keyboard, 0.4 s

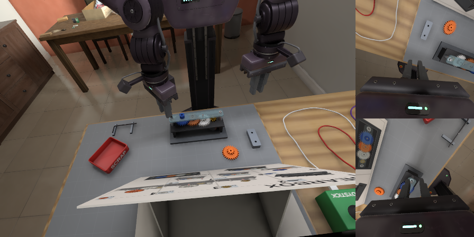R -93 388 382, 0 100 0, -60 0 80, 24. L 196 373 424, 0 100 0, -96 0 -29, 14. Base. Camera 523, -10 74 66, 99 14 0

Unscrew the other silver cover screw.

R> a23 r5 w4 e45 L> a61 f7 s20
